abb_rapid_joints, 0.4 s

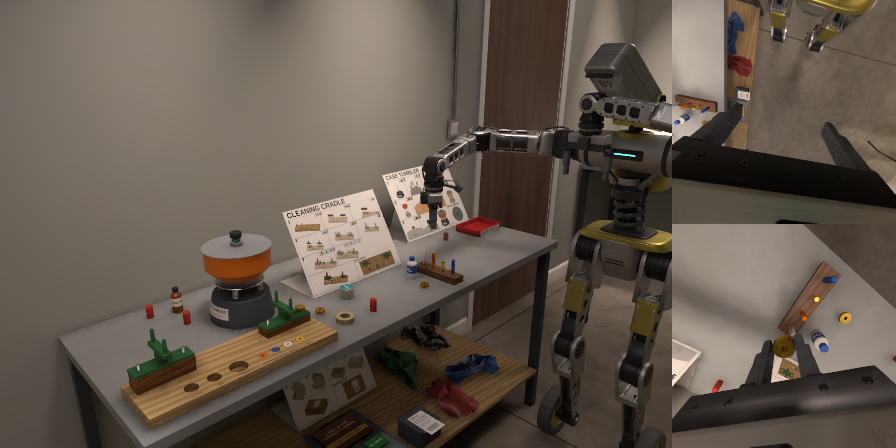R joints 95 68 -106 77 94 -79 51, 459 -469 176, 0 0 -100, 68 73 0, 29. L joints 116 9 -80 106 -61 95 -79, 275 -38 393, 0 0 -100, 0 100 0, 110. Torso joints 478. Base. Camera 1881 679 773, -61 -73 -31, -76 65 -3
T_ROB_R: MoveAbsJ [94.7,68.3,-105.8,77.5,94.3,-79.5,51.4], vmax, fine, tool0;
T_ROB_R: g_MoveTo 29.1;
T_ROB_L: MoveAbsJ [116.0,8.5,-79.9,106.2,-61.3,95.1,-78.5], vmax, fine, tool0;
T_ROB_L: g_MoveTo 110.0;
Set_torso [477.8];
Set_base [0.0,0.0,0.0];

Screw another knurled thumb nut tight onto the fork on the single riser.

T_ROB_R: MoveAbsJ [94.7,68.2,-105.8,77.3,94.4,-79.5,51.4], vmax, fine, tool0;
T_ROB_R: g_MoveTo 0.0;
T_ROB_L: MoveAbsJ [116.0,8.5,-79.9,106.2,-61.3,95.1,-78.6], vmax, fine, tool0;
Set_base [89.6,0.1,0.2];
